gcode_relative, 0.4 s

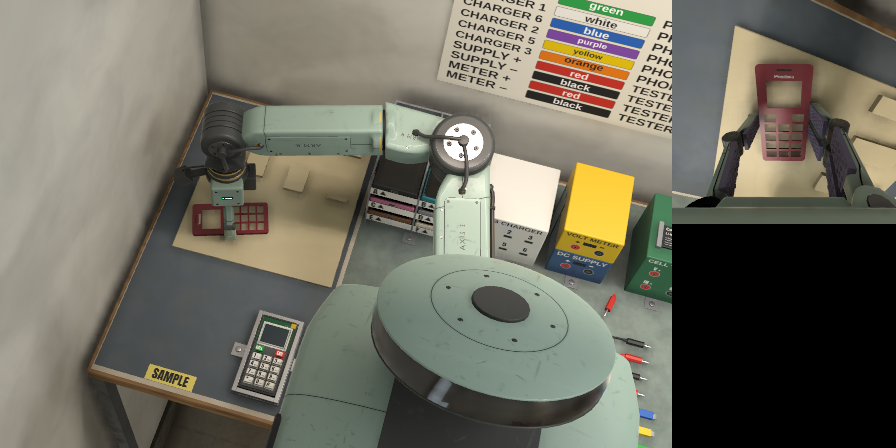R 516 424 24, 0 0 -100, 95 32 0, 61. Base. Camera -330 93 1525, 50 9 -86, 26 -97 5

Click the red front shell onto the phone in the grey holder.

G91 G1 X0.1 Y0.0 Z6.0 A0.0 B0.0 C0.0 S51.6
